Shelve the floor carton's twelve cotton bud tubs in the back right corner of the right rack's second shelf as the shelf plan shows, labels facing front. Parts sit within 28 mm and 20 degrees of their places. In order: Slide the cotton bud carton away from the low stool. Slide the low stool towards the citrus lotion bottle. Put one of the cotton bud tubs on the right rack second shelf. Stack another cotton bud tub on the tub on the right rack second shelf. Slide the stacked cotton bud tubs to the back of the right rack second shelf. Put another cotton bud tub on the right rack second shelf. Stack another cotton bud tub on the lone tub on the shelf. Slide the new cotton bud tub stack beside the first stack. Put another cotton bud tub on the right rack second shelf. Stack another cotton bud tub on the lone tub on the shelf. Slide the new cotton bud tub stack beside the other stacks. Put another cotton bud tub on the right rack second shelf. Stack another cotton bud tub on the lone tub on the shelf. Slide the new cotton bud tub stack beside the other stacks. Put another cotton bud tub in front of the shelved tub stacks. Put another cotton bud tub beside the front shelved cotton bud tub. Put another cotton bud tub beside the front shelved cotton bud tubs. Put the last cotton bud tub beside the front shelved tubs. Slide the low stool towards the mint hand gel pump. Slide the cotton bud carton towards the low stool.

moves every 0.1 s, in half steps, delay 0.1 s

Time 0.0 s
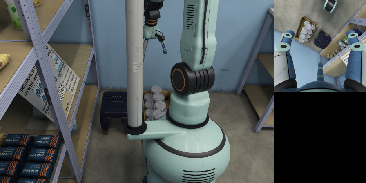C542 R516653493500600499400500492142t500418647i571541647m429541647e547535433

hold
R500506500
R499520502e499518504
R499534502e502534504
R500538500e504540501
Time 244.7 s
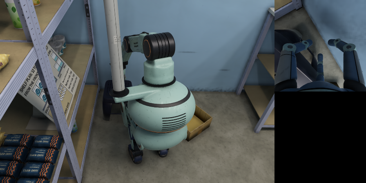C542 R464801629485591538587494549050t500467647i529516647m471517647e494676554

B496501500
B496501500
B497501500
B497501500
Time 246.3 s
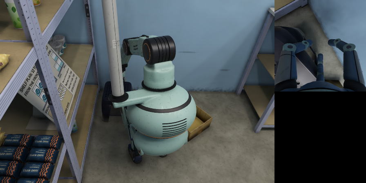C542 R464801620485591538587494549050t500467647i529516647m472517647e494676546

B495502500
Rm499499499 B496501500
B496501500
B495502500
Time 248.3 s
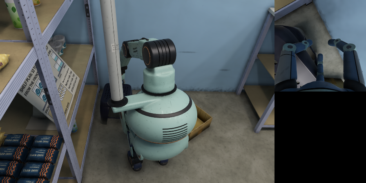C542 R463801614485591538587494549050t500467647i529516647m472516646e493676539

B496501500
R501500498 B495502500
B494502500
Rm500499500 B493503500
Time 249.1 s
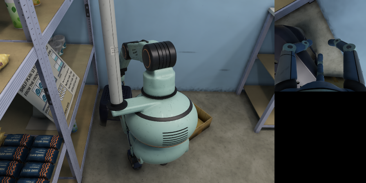C542 R463801608485591538587494549050t500467647i529516647m471517647e493676534

B491503500
B491504500
Rm500499499 B491504500
B492503500
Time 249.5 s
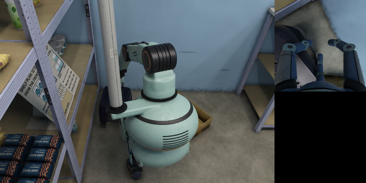C542 R463801603485591538587494549050t500467647i529516647m471517647e493676530

B493502500
B494502500
Rm499500500 B495502500
Rm499501500 B497501500
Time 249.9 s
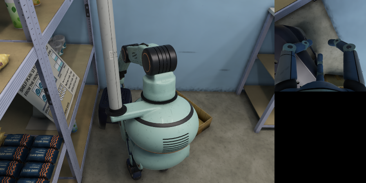C542 R463801600485591538587494549049t500467646i529516647m472516646e493676526

hold
Rm499501501 B499500500
B498501500
B496502500
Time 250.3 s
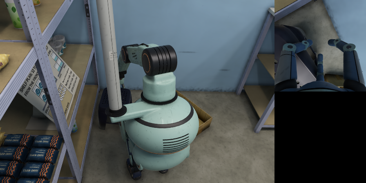C542 R463801600485591538587494549050t500467647i529516647m471517646e493676525

B494502500
Rm501499500 B492503500
B491503500
B491503500
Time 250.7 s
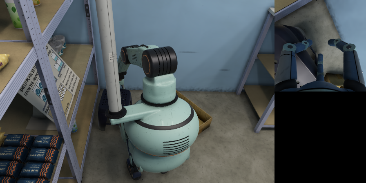C542 R463801597485591538587494549050t500467647i529516647m471517647e492676523

B492503500
B493503500
B494503500
B495502500
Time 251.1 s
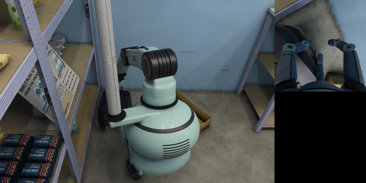C542 R462801593485591538587494549050t500467647i529516647m472517647e492676519

B497501500
hold
Rt500500501m499500499
hold
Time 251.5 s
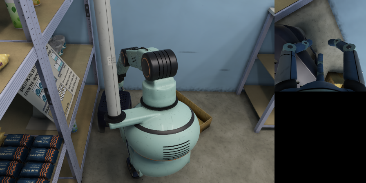C542 R462801592485591538587494549050t500467647i529516647m472517647e492676517

hold
hold
R501490513t500500499
R501474523
R500442524m500500501
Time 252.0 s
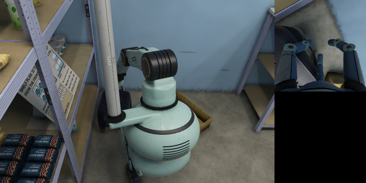C542 R462799593485591538587494549050t500467647i529516647m471517646e492676518

R502414521
R529412503496500495500
R562430484490498490500
R590468472486496488500
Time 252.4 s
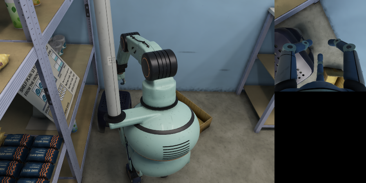C542 R467783595487592536587493549050t500467646i529516647m471517647e492657525

R609506466485496487500
R615528460482496488500
R609534458482496488500
R609538454481496489500
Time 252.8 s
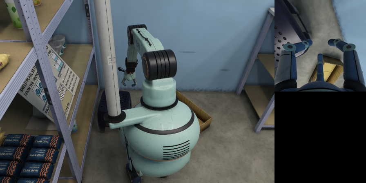C542 R490784587494597525584492553050t500467646i529516647m471517647e500647529

R610538450481496492500
R608534448485494494500
R608530448486494495500
R612528451488494496500
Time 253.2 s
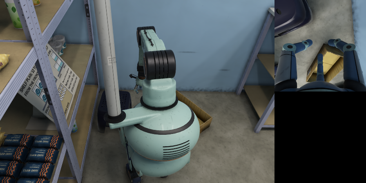C542 R514792575498599513582494557050t500467646i529516647m471517647e513650531

R612522453492494497500
R614516455494496498500
R613512452492498497500
R613508449
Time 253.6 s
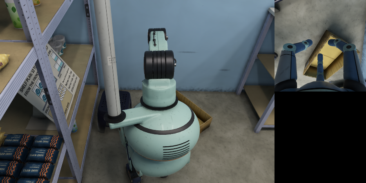C542 R538796565499600506580497560050t500467646i529516647m471517647e528653531

R612506446494500498500
R611506445494500498500
R607512443494500498500
R588532446496500499500
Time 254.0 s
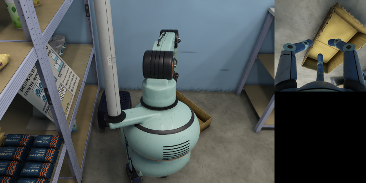C542 R563798553500600502580499560050t500467646i529516647m471517647e544653528

R569550456496500499500
R541550472
R516538487
R502520497
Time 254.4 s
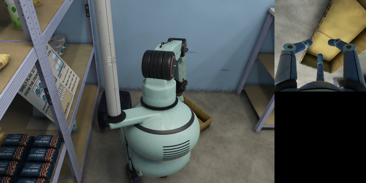C542 R575808544500600500580501561050t500467646i529516647m471517647e555662522

hold
R499500502
hold
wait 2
B496500500
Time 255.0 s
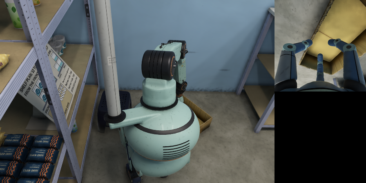C542 R575809544500600500580500561050t500467646i529516647m471517647e555665522

B484500500
B471499500
B466499500
B475500500
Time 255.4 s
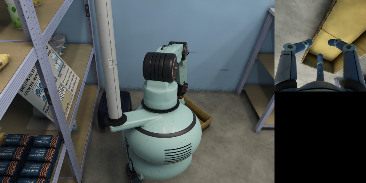C542 R577809538500600500580500561050t500467646i529516647m471517647e557665515

hold
hold
hold
hold
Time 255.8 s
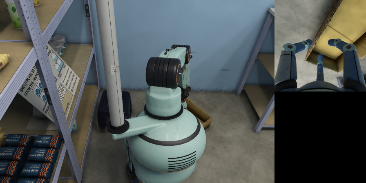C542 R579809532500600500580500561050t500467646i529516647m471517647e559665509

hold
hold
R499520502
R496540502500502500500
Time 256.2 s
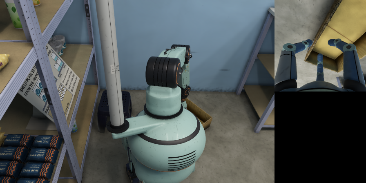C542 R579810532500600500580500560050t500467646i529516647m471517647e559665509

R496556502
R496562502
R499556502
R500546500
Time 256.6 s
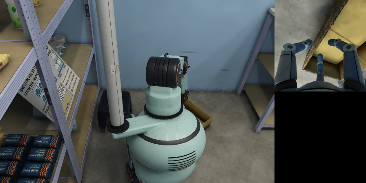C542 R578822533500600499580501560050t500467646i529516647m471517647e557679504

R500534500
R500522500
R500512500
hold
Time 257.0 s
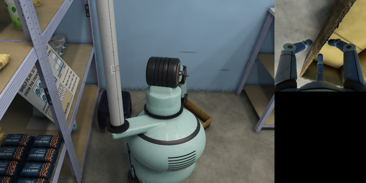C542 R578828533500600499580500560050t500467646i529516647m471517647e556690497

hold
Rt500505500i495497500m505497500
hold
Rt500505500m505497500
Rt500505500i495497500m505497500
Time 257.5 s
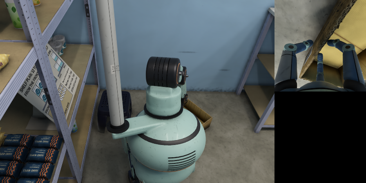C542 R578829533500600500580500560043t500471646i526515647m474515647e556690496

Rt500505500i495497500m505497500
Rt500505500m505497500
Rt500505500i495497500m505497500
Rt500505500i495497500m505497500
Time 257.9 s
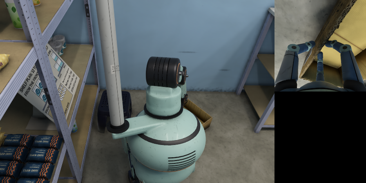C542 R578829533500600500580500560031t500476646i520512647m480512647e556690496

Rt500505500i495497500m505497500
Rt500505500i495497500m505497500
Rt500505500i495497499m505497499
Rt500499500i495497500m506497500
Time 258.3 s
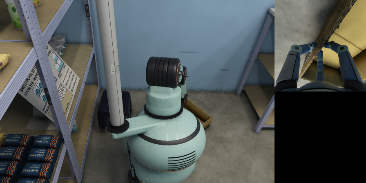C542 R578829533500600500580500560019t500482647i515509647m485508647e556690496

Rt500499500i495497500m505497500
Ri496498500m505497500
R500500500i495497500m505497500
Ri495497500m505497500
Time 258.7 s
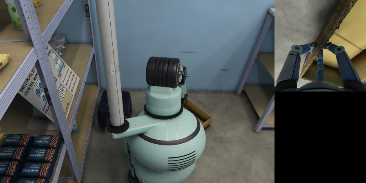C542 R578829533500600500580500560010t500482647i509505647m491505647e556690496

Ri495497500
Rt500504498i496498497m505497497
Rt500509497i491495494m510495494
Rt500503500i497499499m503499499
Rt500502499i493497497m507497496
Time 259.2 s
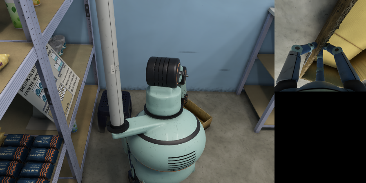C542 R578829533500600500580500560003t500484646i506503647m494503647e556690496

Rt500506497i489494494m512494493
Rt500509495i485492491m515492490
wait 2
R491500503500502500500
R478500504500506500500
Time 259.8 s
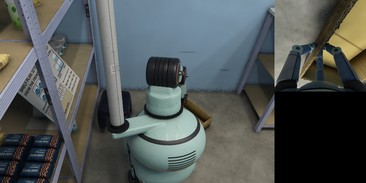C542 R578829533500600500580500560002t500484646i506502647m494502647e556690496

R461500507500510500500m515493491
R446500511500512500500
R437500515500514500500
R431498516502516501500
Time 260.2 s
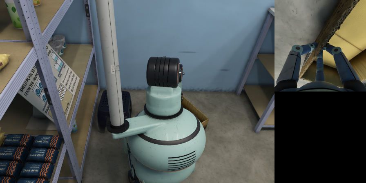C542 R569829535500600500585500553002t500484646i505502647m494502647e551689499

R428500516502518501500
R428500516499518502500
R428498516499516502500
R428500516500516500500
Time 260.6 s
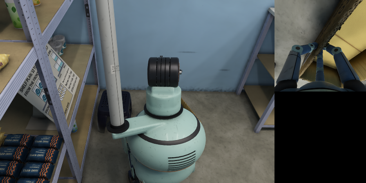C542 R553829538500600500591500541002t500484646i505502647m494502647e542688503

R428500516500518500500
R429500514500518500500
R429500514502516501500
R430500517501516503500
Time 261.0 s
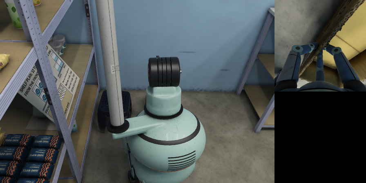C542 R538829542501600500596499529002t500484646i505502647m494502647e532688504

R434498515499516502500
R440498512500514500500
R456500511502510501500
R474500506502506501500
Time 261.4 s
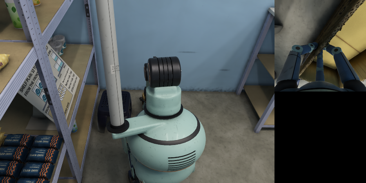C542 R524829545500600500598500518002t500484646i505502647m494502647e524690502

R486500503
hold
hold
hold
Rt500504498i493496496m508496496
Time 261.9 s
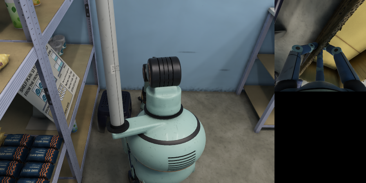C542 R521829546500600501599500516003t500484646i505502647m494502647e522691502

Rt500501500i499500500m501500500
Rt500498500i502501500m498501500
Rt500496500i504502500m497502500
Rt500489500i513508499m487508499
Rt500488500i514508499m487508499
Rt500495500m490507499
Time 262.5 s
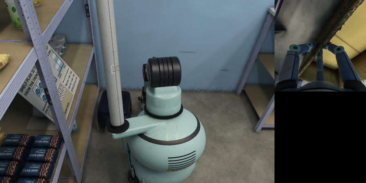C542 R522829546500600501599500516019t500476646i512507647m487506647e522691502

Rt500503500i505503500
R500496500t500498500i508505500m492506500
R499486502
R499468504
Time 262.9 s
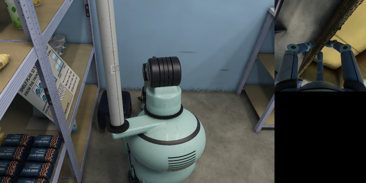C542 R522828546500600501599500516036t500473646i523513646m478513647e522690502

R499446504
R499430502t500489500i509506500m490505500
R501422498497500501500t500480500i517510500m482510500
R501418498m484509500
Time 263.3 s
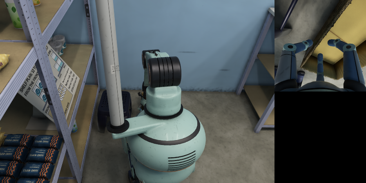C542 R521815546500600501599500516054t500465647i530517646m470517647e520675511

R502416501t500489500
R501416503
R501414503i502501500
R500420500
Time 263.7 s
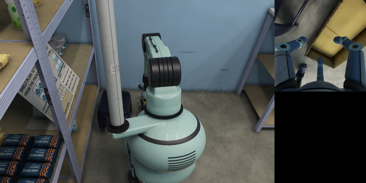C542 R521797546500600501599500516083t500450647i543525646m457525647e520654518

R501424498
R501440496
R499458497
R499478497
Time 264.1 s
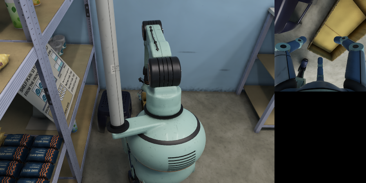C542 R522782546500600500599500516084t500450647i543525646m457525647e519637520

R501492498
hold
hold
hold
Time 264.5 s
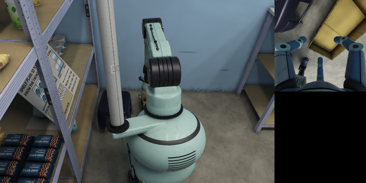C542 R522780546500600500599500516084t500450647i543525646m457525647e519634520

hold
hold
hold
hold
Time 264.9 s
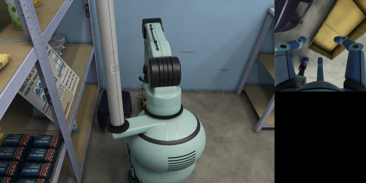C542 R522780546500600500599500516084t500450647i543525646m457525647e519634520

hold
hold
hold
hold
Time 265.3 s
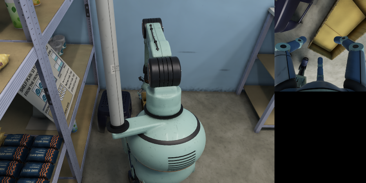C542 R522780546500600500599500516084t500450647i543525646m457525647e519634520

done
